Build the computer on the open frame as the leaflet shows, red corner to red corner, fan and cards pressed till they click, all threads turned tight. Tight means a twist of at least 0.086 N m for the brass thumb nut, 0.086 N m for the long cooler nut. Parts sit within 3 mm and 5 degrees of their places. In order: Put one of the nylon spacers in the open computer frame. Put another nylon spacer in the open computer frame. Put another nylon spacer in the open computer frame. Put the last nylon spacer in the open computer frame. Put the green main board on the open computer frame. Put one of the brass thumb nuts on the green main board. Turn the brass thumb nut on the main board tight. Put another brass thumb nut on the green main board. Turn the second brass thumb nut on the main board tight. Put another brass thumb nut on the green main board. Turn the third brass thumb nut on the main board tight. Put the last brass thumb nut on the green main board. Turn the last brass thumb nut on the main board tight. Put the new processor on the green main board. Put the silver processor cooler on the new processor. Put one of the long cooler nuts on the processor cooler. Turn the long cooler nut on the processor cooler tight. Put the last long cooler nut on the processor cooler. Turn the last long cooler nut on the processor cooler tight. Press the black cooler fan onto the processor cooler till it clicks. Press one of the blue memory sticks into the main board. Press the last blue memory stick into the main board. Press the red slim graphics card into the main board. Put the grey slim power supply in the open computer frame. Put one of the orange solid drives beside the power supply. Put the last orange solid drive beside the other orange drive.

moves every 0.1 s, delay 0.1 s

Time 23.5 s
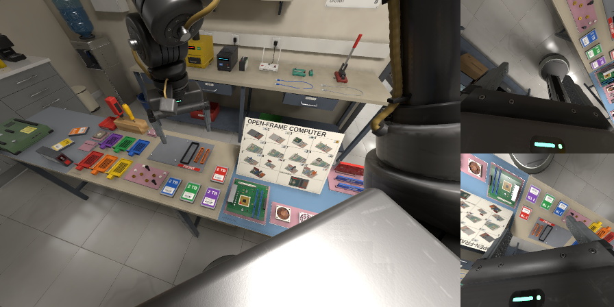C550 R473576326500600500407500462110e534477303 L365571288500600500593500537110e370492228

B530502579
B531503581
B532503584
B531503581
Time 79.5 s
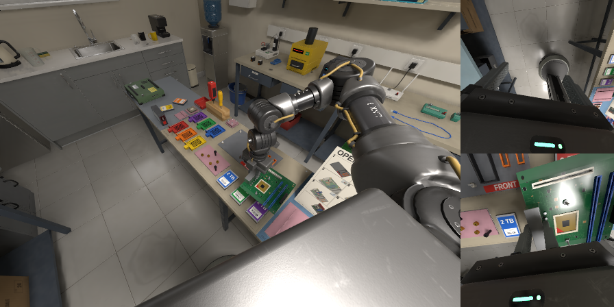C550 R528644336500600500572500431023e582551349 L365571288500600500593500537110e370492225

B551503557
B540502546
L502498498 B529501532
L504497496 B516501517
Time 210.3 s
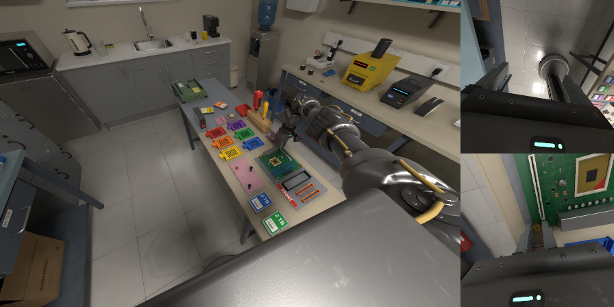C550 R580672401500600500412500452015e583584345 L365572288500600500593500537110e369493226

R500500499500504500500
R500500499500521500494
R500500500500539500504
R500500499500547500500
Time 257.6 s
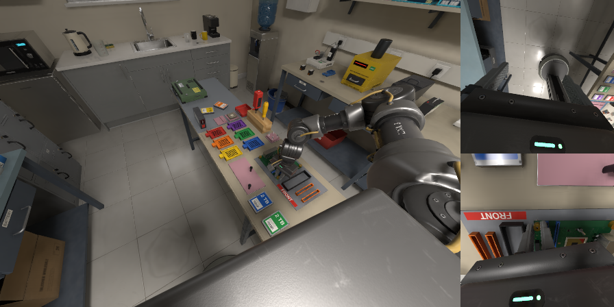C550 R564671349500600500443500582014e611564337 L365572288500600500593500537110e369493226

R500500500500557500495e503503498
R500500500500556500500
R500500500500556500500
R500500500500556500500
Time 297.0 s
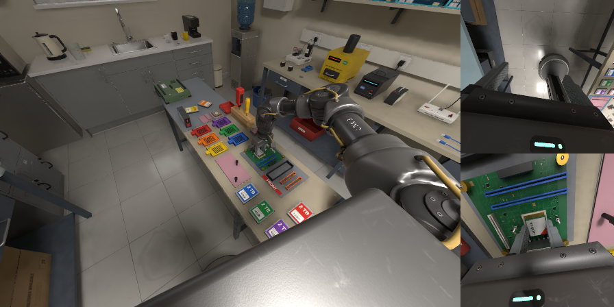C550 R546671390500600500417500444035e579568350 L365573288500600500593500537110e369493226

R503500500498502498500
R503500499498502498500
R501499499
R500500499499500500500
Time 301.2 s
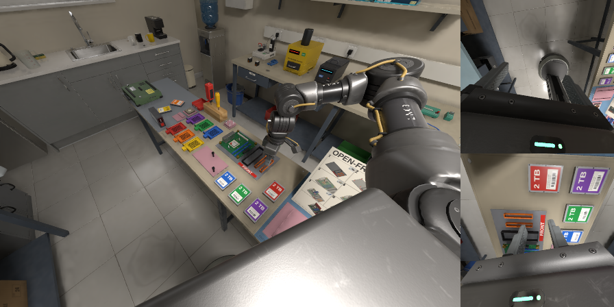C550 R547640352500600500447500415043e602549342 L366573288500600500593500537110e369493226

B437504427
B432505422
B431505420
L501499498 B431505420
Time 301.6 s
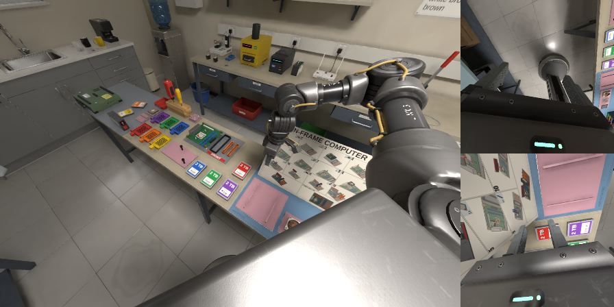C550 R547640352500600500447500415043e603549342 L366573289500600500593500537110e369493226

B430505420
B430506419
B431505421
B434505425
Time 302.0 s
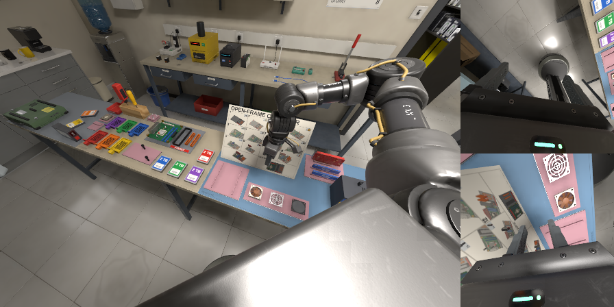C550 R547640352500600500447500415043e603549342 L366573289500600500593500538110e369493226

B438504430
B442504433
L496502500 B448504440
B454503447
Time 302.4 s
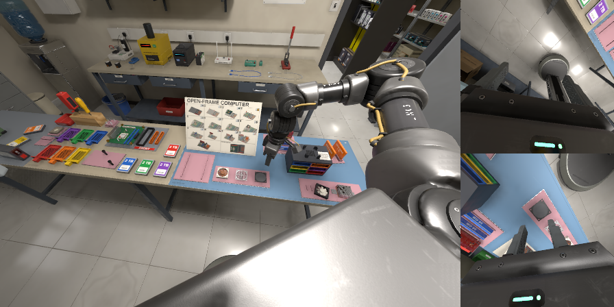C550 R547640352500600500447500415043e602549343 L366573289500600500593500537110e368493227

B460503455
R498500501 B467502464
B474502472
L498501501 B483501483
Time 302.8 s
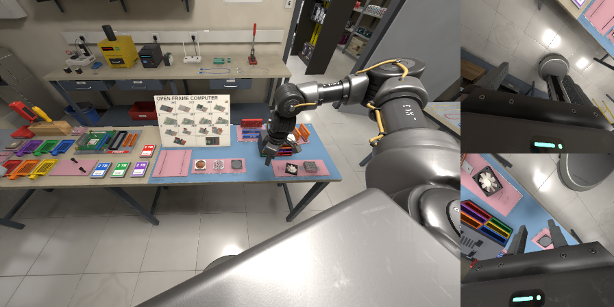C550 R547640352500600500447500415043e602549343 L366573289500600500593500537110e368493227

R497501502 L497501500 B491501492
R496501502 L496502501
hold
hold
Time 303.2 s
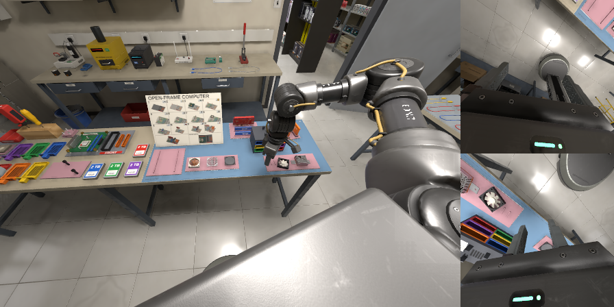C550 R547640352500600500447500415043e602549343 L365573288500600500593500537110e368493226

hold
hold
hold
hold
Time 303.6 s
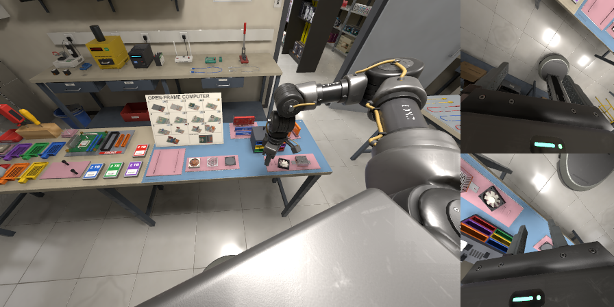C550 R547640352500600500447500415043e602549343 L365573288500600500593500537110e369493226

hold
hold
hold
R505501502500499500500 Le503504499 B500500500
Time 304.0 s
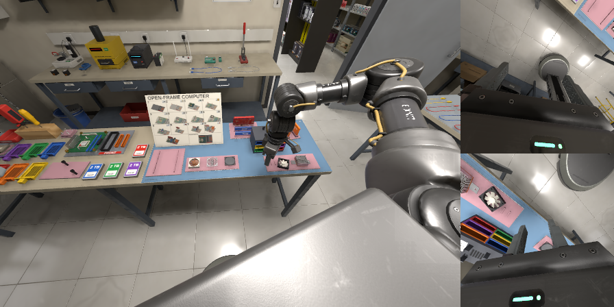C550 R547640352500600500447500415043e602549343 L365573288500600500593500537110e369493226

R511503504500497500529e507500496
R520507509500494500500
R528509514500492500500
R536513516500490500500
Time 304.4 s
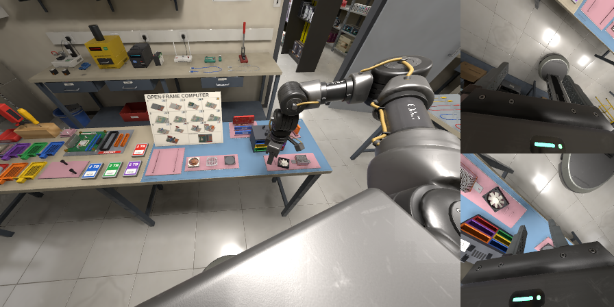C550 R551640354500600500451500413051e605548341 L365572288500600500593500537110e370493226

R540514519500488500500
R543515519500487500500
R542515519501488500500
R542515520501488500500e516503488
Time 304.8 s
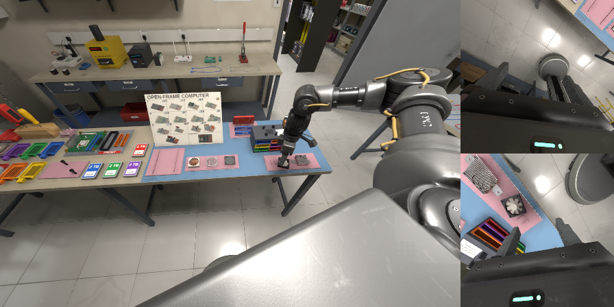C550 R568646362500600499466499406072e615551335 L365572288500600500593500537110e369493226

R541515519500488500500
R540515519500488500500
R540517518501488500500
R537519517501489500500
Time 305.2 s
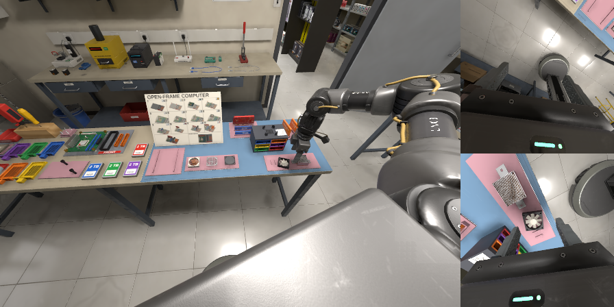C550 R586653370500600499483499401072e621553331 L365572288500600500593500537110e369493226

R532520515501490499500
R525520512501492499500
R519519509500494500500
R511514505500497500500
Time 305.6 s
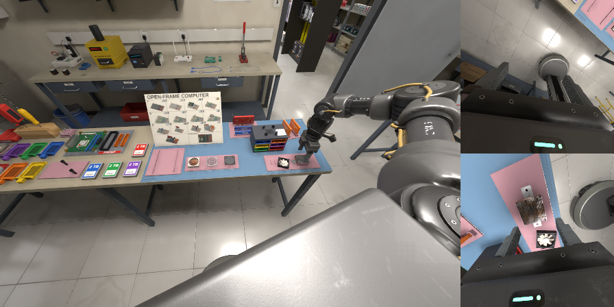C550 R600661376500600500498500400072e621557330 L365572288500600500593500537110e369493226

R506509503
R503504501501499500500
hold
hold
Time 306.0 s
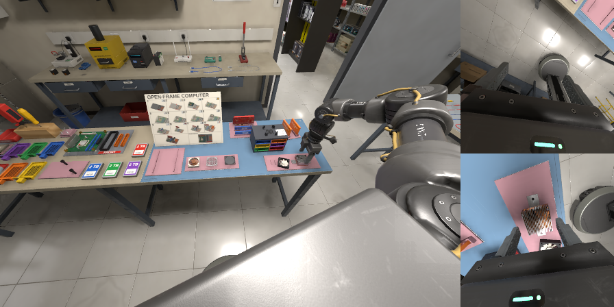C550 R603666378500600500501500400072e620560331 L365572288500600500593500537110e369493226

hold
R500502500
R500504500
R500508499
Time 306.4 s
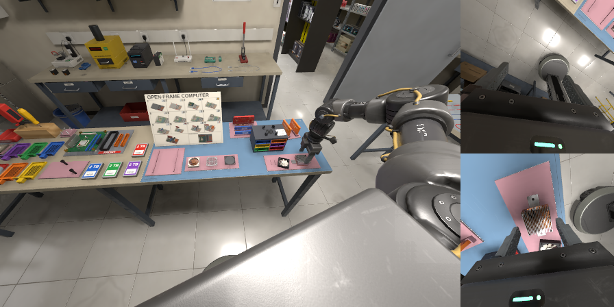C550 R604666378500600500501500400072e621560331 L365572288500600500593500537110e369493226

R500511499
R501513499
R500512500
R500509500
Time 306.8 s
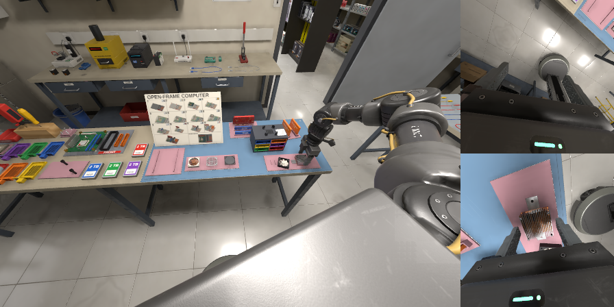C550 R604671378500600500501500400072e619562331 L365572288500600500593500537110e369493226

R500506500
hold
hold
R500500499500500500480
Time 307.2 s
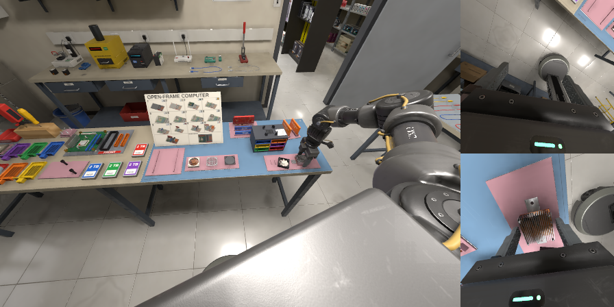C550 R604673378500600500501500400072e618564332 L365572288500600500593500537110e369493226

hold
R500500500
hold
hold
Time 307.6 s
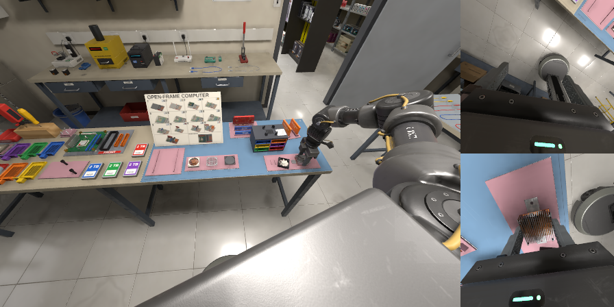C550 R604673377500600500501500400057e618564332 L365572288500600500593500537110e369493226

hold
R499482499500500500492
R497465498
R492460497500499500500
R486464493500498500500
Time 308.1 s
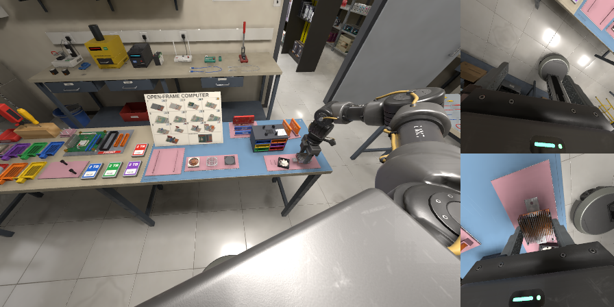C550 R603666377500600500501500400057e621560330 L365572288500600500593500537110e369493226

R477469489500496500500
R470475486499495500500
R463478484499494500500e496488503
R460480482499494500500e493489506
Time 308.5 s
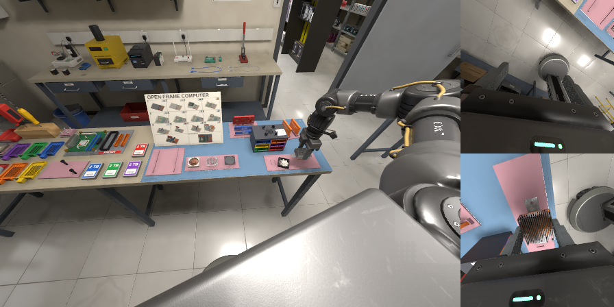C550 R594653373500600500507500400057e624555328 L365572288500600500593500537110e369493226

R458480481500494500500e489491508
R457480480500494500500e487490510
R456480479500493500500e484489512
R457481479499493500500e482490513
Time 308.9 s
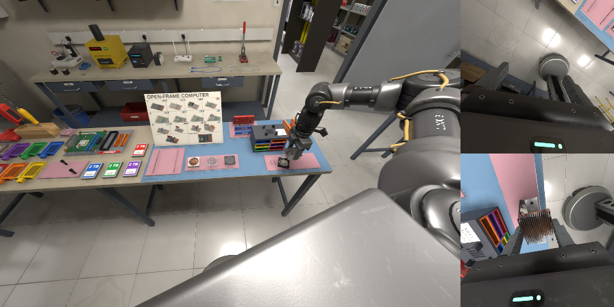C550 R576645365500600500515500401057e620550331 L365572288500600500593500537110e369493226

R457483481499494500500e478490515
R457485481500494500500e475490516
R460489482500494500500e473492516
R466493484499495501500e475495513
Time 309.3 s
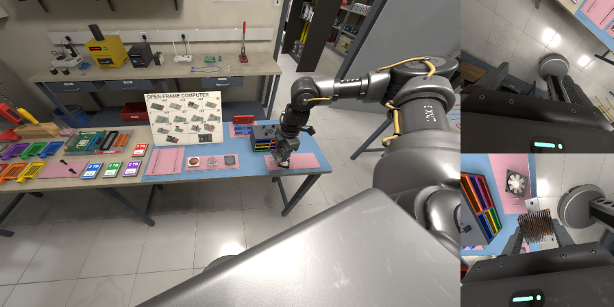C550 R558637357501600500525500403057e610545338 L365571288500600500593500537110e370492226

R477497488499496501500e483497508
R487499493
R494499497500499500500
hold
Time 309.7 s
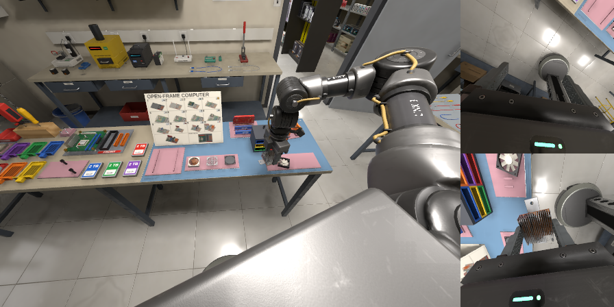C550 R547635352500600500531500405057e603543342 L366571288500600500593500537110e370492226

hold
hold
hold
B504500505
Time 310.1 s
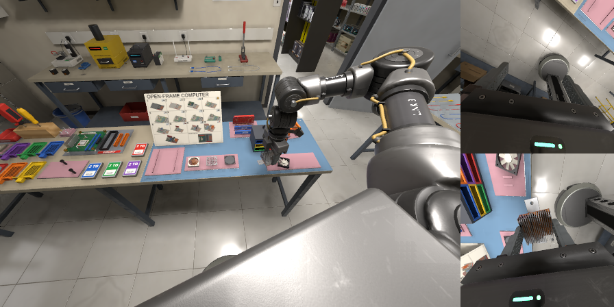C550 R547635352500600500531500405057e602543342 L365571288500600500593500537110e370492226

B510500513
B518500522
R497500502 L497502502 B526501530
B533501538
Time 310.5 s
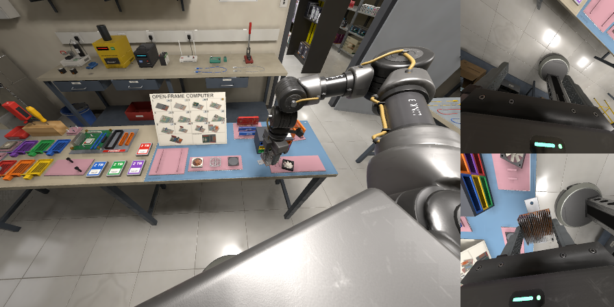C549 R546635352500600500531500405057e601544343 L365571288500600500593500537110e369492227

B540501545
R498500501 L498501500 B546502553
B551503562
R498499500500499500500 B555503567
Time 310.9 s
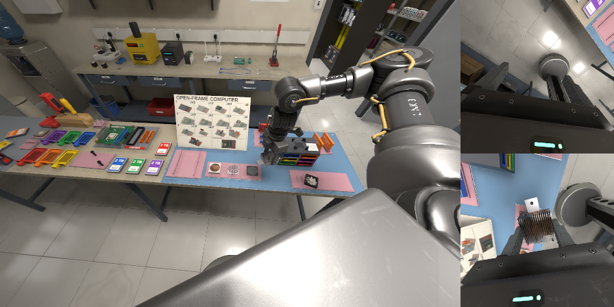C550 R546635352500600500531500405057e601543343 L365571288500600500593500537110e369492226

L497501499 B560504570
R498499500 B563504576
B565505579
B566505579
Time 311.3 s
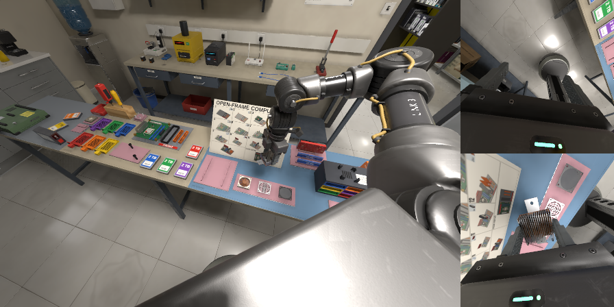C550 R546635352500600500532500405057e601543343 L365571288500600500593500537110e369492225

B569505582
B568505582
B566505580
B564505577
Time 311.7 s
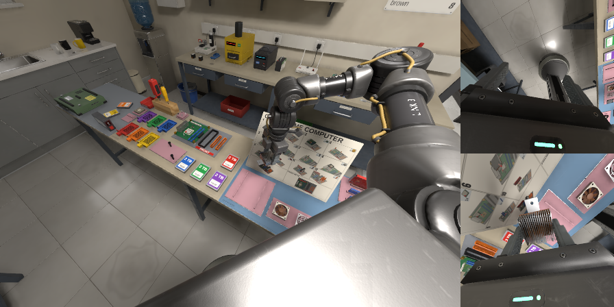C550 R546635352500600500532500405057e601543342 L365571288500600500593500537110e369492225

B563505575
B558505570
B553504563
B549503557
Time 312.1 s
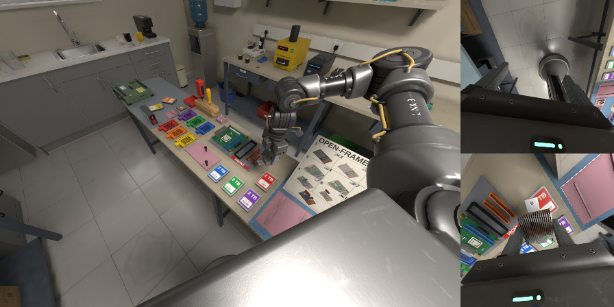C550 R546635352500600500532500405057e601543342 L365571288500600500593500537110e370492225

B543503549
B537502544
B531502536
R502499498 L501499499 B523502526
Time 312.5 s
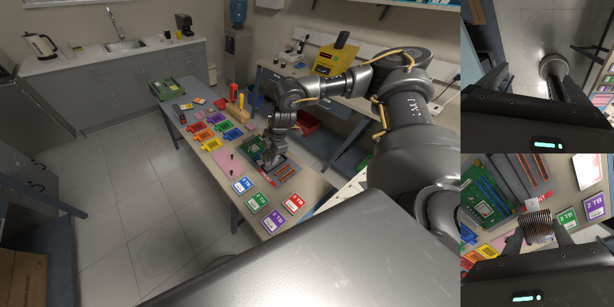C550 R546635352500600500532500405057e601543342 L365571288500600500593500537110e370492225

B516501517
L502499499 B508501507
R503498498
R503498498
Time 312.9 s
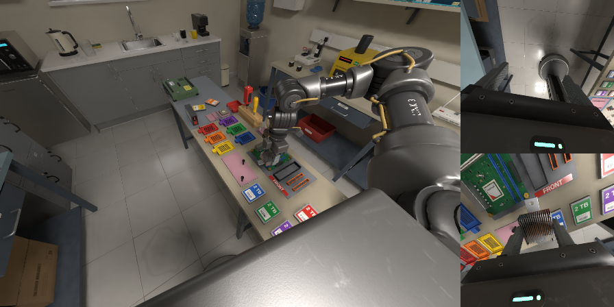C550 R547635351500600500532500405057e603543342 L366571288501600500593499537110e371492225

hold
L499500499
hold
R499500501500501500500
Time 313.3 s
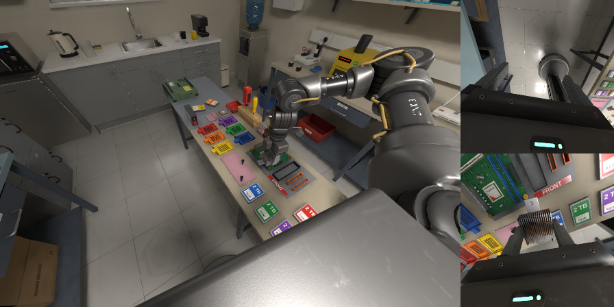C550 R547635352500600500532500405057e602544343 L365571288500600500593500537110e369492226

hold
R501499499
hold
hold
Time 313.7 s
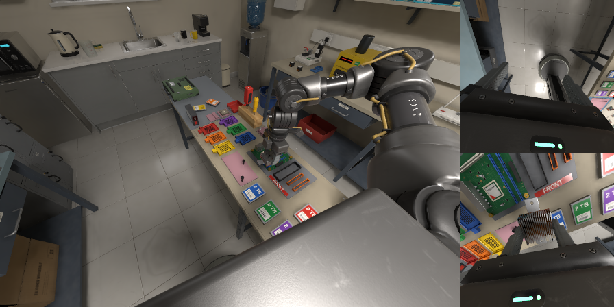C550 R547635352500600500531500405057e602544342 L365571288500600500593500537110e370492226

R500501504500499500500 B500500500
R502504510500498500500
R505509520500497500500
R508514529500495500500
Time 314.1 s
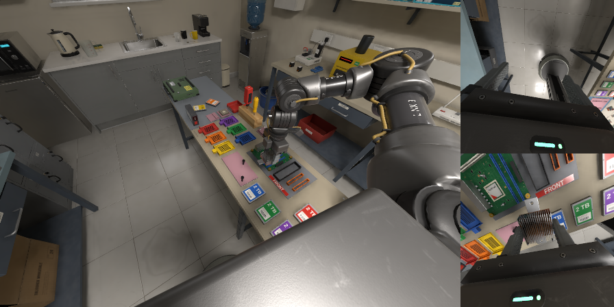C550 R547636354500600500532500405057e602544342 L365571288500600500593500537110e370492226

R510518535500494500500
R510520539501493500500
R510521541501492500500
R509521539501493500500
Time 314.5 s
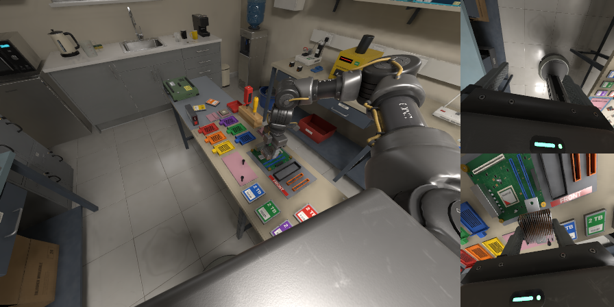C550 R551643368500600499540499408057e600548344 L365571288500600500593500537110e370492226

R508523535501494500500
R508525530501495500500e483511507
R506524523501496500500
R504522516501497500500
